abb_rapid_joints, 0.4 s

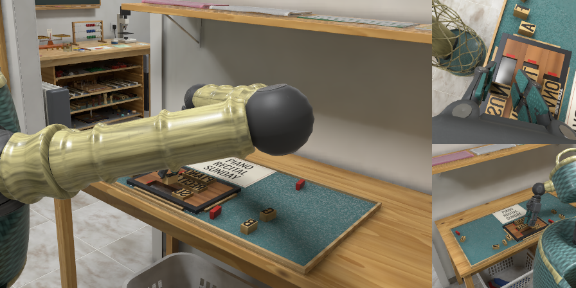R joints 117 53 65 124 -58 -61 -36, 567 -105 92, -16 41 -90, 99 11 -13, 41. Torso joints 502. Camera -206 -1054 601, 67 66 -34, 71 -70 4
MoveAbsJ [116.8,52.9,64.6,123.8,-57.6,-61.1,-36.2], vmax, fine, tool0;
g_MoveTo 40.9;
Set_torso [502.1];

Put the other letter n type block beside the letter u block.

MoveAbsJ [116.7,53.7,64.2,123.7,-58.5,-61.3,-35.8], vmax, fine, tool0;
g_MoveTo 31.0;
